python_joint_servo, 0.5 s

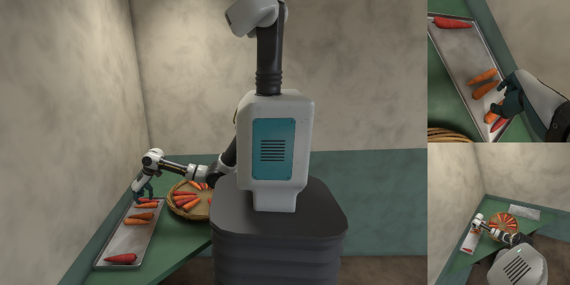R joints 22 13 85 24 -81 -37, 524 -293 96, -7 -17 -98, 82 56 -16, 20, tips 15 23 124, 15 72 125, 6 44 74, -10 40 66, -22 39 59. Torso joints 453. Base. Camera 45 610 717, 14 -93 -34, -99 -13 -5
arm.servo_j([0.388, 0.221, 1.481, 0.422, -1.417, -0.646])
arm.gripper.move(0.020)
arm.move_thumb(0.015, 0.023, 0.124)
arm.move_index(0.015, 0.072, 0.125)
arm.move_middle(0.006, 0.044, 0.074)
arm.move_ring(-0.010, 0.040, 0.066)
arm.move_little(-0.022, 0.039, 0.059)
torso.move(0.453)
base.move(0.000, 0.000, 0.000)

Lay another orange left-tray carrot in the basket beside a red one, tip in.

arm.servo_j([0.492, 0.154, 1.356, 0.522, -1.456, -1.325])
arm.move_thumb(0.015, 0.022, 0.124)
arm.move_index(0.015, 0.070, 0.125)
arm.move_middle(0.006, 0.043, 0.074)
arm.move_little(-0.021, 0.039, 0.059)
